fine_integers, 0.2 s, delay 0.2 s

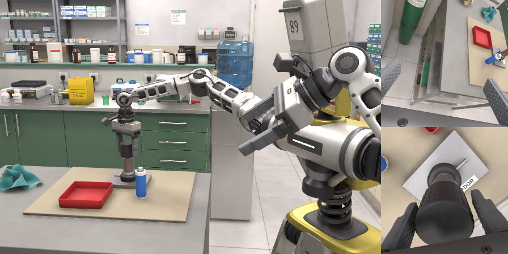R 378 -631 145, 0 0 -100, 41 -91 0, 69. L 384 110 416, 49 -63 -60, -61 -74 28, 110. Base. Camera 796 627 603, -47 -84 -27, -88 48 0
37849,-63117,14523,30702,6583,-63,6892,38368,11036,41624,23274,-6631,9718,11000,0,0,0

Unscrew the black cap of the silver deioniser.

37823,-63102,14574,30647,-6915,-45,6891,38361,11041,41633,23271,-6632,9718,11000,-8,5,0
